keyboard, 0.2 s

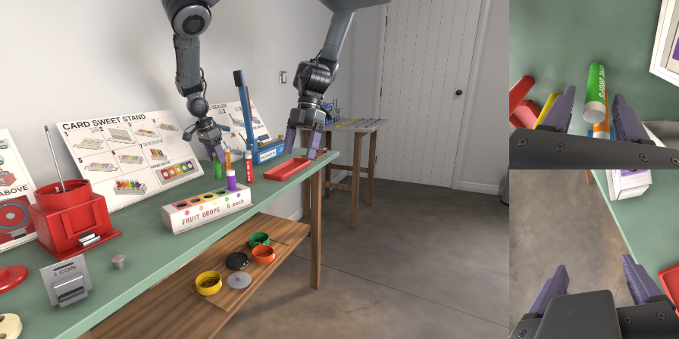R 117 182 747, -27 94 -21, -62 0 79, 78. L -156 246 985, 22 96 17, -61 0 79, 52. Base. Camera 1176, -2 29 96, 100 6 0

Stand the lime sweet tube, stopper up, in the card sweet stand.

L> f4
